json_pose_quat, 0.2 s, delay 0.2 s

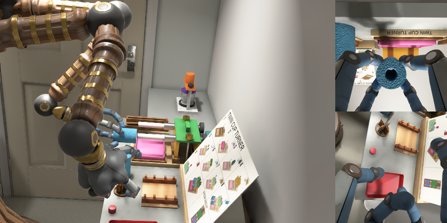R 593 -415 173, 29 50 -82, 86 -50 0, 45, tips 0 -32 179, 109 0 179, 0 32 179, 26 0 113. L 557 3 102, 93 1 -37, -27 70 -66, 51, tips 0 35 177, 35 0 177, 0 -35 178, -35 -1 178. Base. Camera 645 -1269 826, 6 90 -43, 100 -3 9
{"right": {"position": [0.593, -0.415, 0.173], "rotation": [0.150, -0.826, -0.476, -0.262], "gripper": 0.045, "thumb": [0.000, -0.032, 0.179], "index": [0.109, 0.000, 0.179], "middle": [0.000, 0.032, 0.179], "ring": [0.026, 0.000, 0.113]}, "left": {"position": [0.557, 0.003, 0.102], "rotation": [0.521, -0.321, 0.762, -0.213], "gripper": 0.051, "thumb": [0.000, 0.035, 0.177], "index": [0.035, 0.000, 0.177], "middle": [0.000, -0.035, 0.178], "ring": [-0.035, -0.001, 0.178]}, "base": [0.000, 0.000, 0.000]}

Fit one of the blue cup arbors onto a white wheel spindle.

{"left": {"position": [0.577, 0.003, 0.102], "rotation": [0.522, -0.321, 0.761, -0.213], "gripper": 0.036, "thumb": [0.000, 0.015, 0.167], "index": [0.006, 0.001, 0.163], "middle": [-0.002, -0.002, 0.159], "ring": [-0.002, -0.002, 0.159]}}
